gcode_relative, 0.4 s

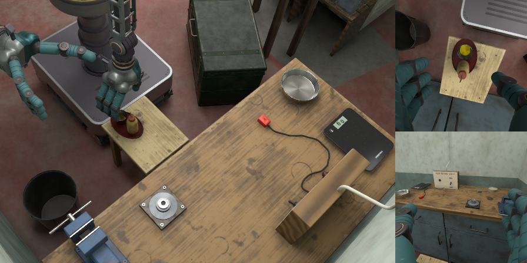R 527 -438 1067, 96 26 -7, 26 -97 0, 202, tips 0 -119 232, 37 116 235, 0 116 235, -37 116 235. L 461 -190 638, -1 -8 -100, -21 97 -8, 141, tips 0 86 232, 37 -83 235, 0 -83 235, -37 -83 235. Camera 1295 -738 2173, -29 39 -87, 69 72 9

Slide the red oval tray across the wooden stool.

T1 G91 G1 X-0.1 Y0.2 Z0.1
T2 G91 G1 X-4.5 Y-10.1 Z-17.2 A3.0 B-1.6 C-3.2 S141.2
